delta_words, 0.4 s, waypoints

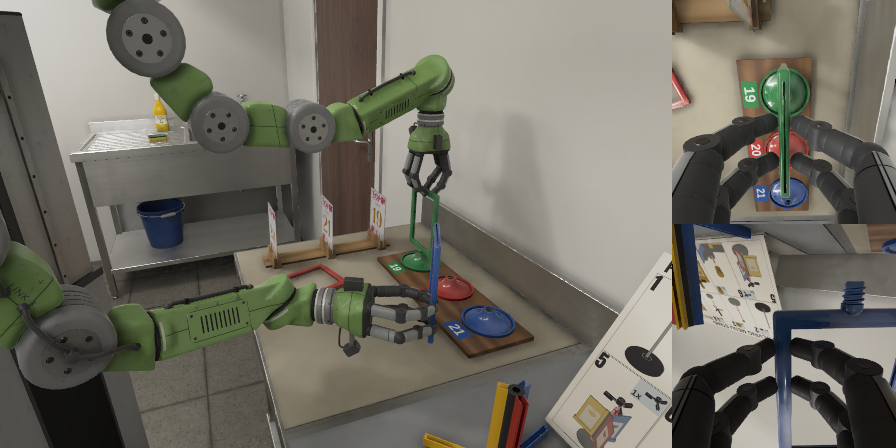R 138 398 553, 98 -1 -20, 20 10 98, 8, tips 18 -13 146, 18 11 146, -18 11 146, -18 -13 146. L 210 326 964, 0 100 0, 96 0 27, 9, tips 19 12 145, 18 -13 146, -18 -11 146, -18 14 146. Base. Camera 541, -1 40 92, 100 2 0

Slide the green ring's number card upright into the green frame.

R near 1 tipaway 0 close 8t500520490i500470483m500470483r500529484 L left 23 up 28 away 30 ccw 1 open 14t500507500i500493500m500492501r500506500 B500500500
